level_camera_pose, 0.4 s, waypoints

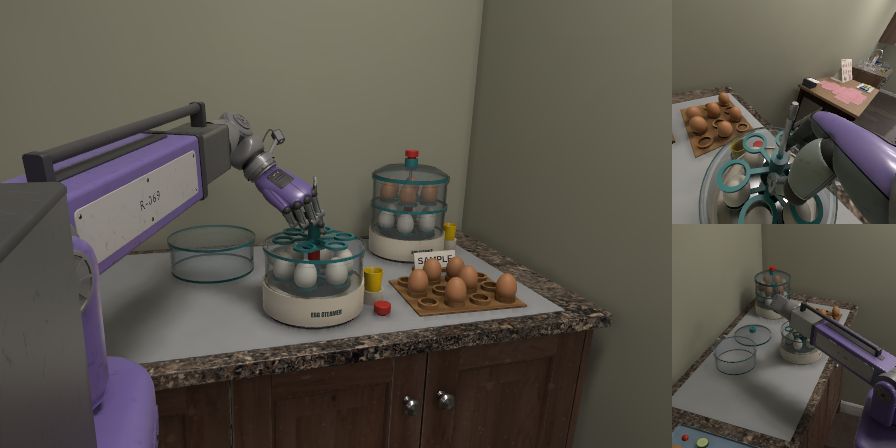R -38 269 931, 34 89 29, 70 -3 -72, 15, tips 15 23 122, 15 72 123, 7 34 81, -9 30 74, -18 31 66. Base. Camera 440, 1 27 96, 100 -3 0
R491567483534589529570497428015t500500500i500500500m500500500r500500500l500500500 B500500500

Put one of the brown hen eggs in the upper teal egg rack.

R490560482534589529570497428015i500501500m499502505r500501503l500501504
